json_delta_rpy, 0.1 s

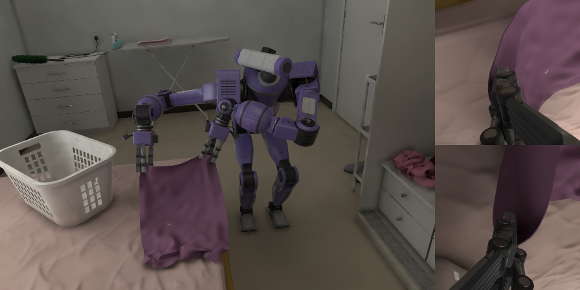R 385 -605 669, 39 -10 -91, 92 0 40, 0. L 374 -319 687, 8 -42 -90, 100 0 9, 0. Camera 1687 -349 1375, -90 5 -43, 9 99 -7

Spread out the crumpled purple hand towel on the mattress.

{"right": {"position": {"x": -14.2, "y": -0.3, "z": -13.3}, "rotation": {"roll": -0.3, "pitch": 0.6, "yaw": -0.3}}, "left": {"position": {"x": -14.6, "y": -0.1, "z": -12.9}, "rotation": {"roll": -0.8, "pitch": 1.3, "yaw": 0.1}}}
